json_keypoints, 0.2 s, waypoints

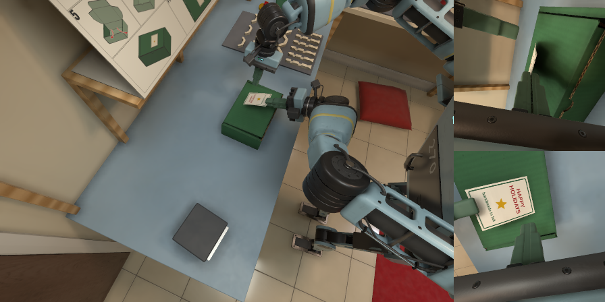R 616 -214 133, 1 10 -99, 100 -9 0, 0. L 547 -158 116, 92 -9 -38, -38 3 -93, 0. Base. Camera 551 343 726, 10 -40 -91, -94 -35 5
{"right": {"points": [614.7, -226.2, 252.2, 606.5, -212.7, 132.8, 626.4, -214.6, 132.9]}, "left": {"points": [436.5, -147.3, 162.0, 543.2, -157.2, 107.0, 550.8, -157.9, 125.7]}, "base": [0.0, 0.0, 0.000]}

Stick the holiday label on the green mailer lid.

{"right": {"points": [615.8, -204.7, 239.4, 603.0, -190.8, 120.0, 631.9, -193.6, 120.1]}, "left": {"points": [434.7, -142.1, 145.3, 541.4, -152.1, 90.4, 549.0, -152.7, 108.9]}, "base": [0.0, -0.1, 0.000]}
